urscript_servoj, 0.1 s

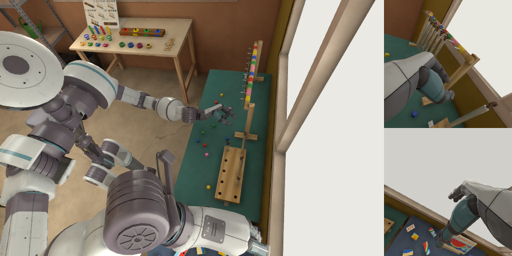R joints 112 49 -66 95 -105 96 -138, 710 -264 746, 1 0 -100, 100 0 1, 119, tips 21 -14 152, 30 130 154, 6 130 155. L joints 2 32 -6 121 -20 -60 129, 640 380 247, 87 -23 -43, -24 -97 3, 13, tips 21 -35 153, 23 -82 155, 9 -54 93. Torso joints 560. Base. Camera 717 -313 1253, -24 50 -83, 96 26 -13
servoj([1.9547, 0.8583, -1.1561, 1.6565, -1.8326, 1.6782, -2.4149]) # right
rq_move(0) # right
set_thumb([0.021, -0.014, 0.152]) # right
set_index([0.030, 0.130, 0.154]) # right
set_middle([0.006, 0.130, 0.155]) # right
servoj([0.0432, 0.5524, -0.1022, 2.1164, -0.3428, -1.0414, 2.2496]) # left
rq_move(227) # left
set_thumb([0.021, -0.035, 0.153]) # left
set_index([0.023, -0.082, 0.155]) # left
set_middle([0.009, -0.054, 0.093]) # left
set_torso([0.560])
set_base([0.000, 0.000, 0.0000])

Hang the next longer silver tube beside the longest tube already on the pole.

servoj([1.9532, 0.8581, -1.1569, 1.6555, -1.8328, 1.6774, -2.4156]) # right
servoj([0.0690, 0.6022, -0.1888, 2.1085, -0.2548, -0.8954, 2.2139]) # left
rq_move(226) # left
set_thumb([0.021, -0.034, 0.153]) # left
set_index([0.023, -0.081, 0.155]) # left
